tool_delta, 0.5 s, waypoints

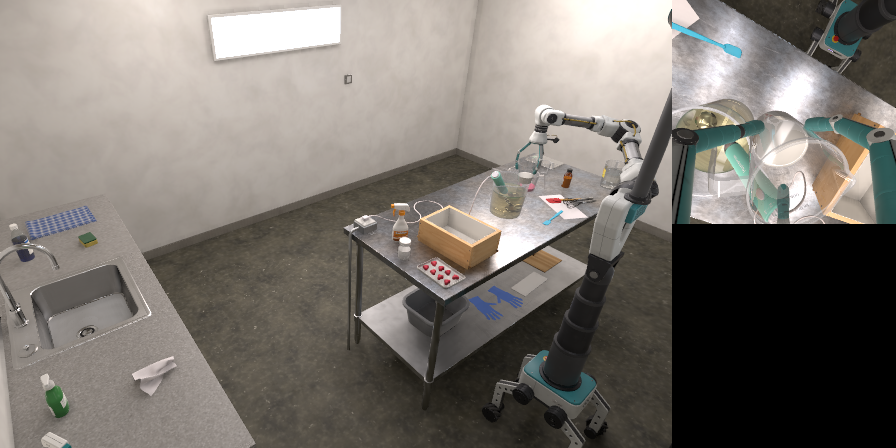R 1010 978 2111, -4 100 -8, -83 -8 -56, 76, tips 0 -32 200, 31 16 200, -58 32 200. Base. Camera 2236, 0 53 85, 100 0 0

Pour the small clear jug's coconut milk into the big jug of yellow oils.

R416467455519489436485t500514497i483490496m519488500 B500500500
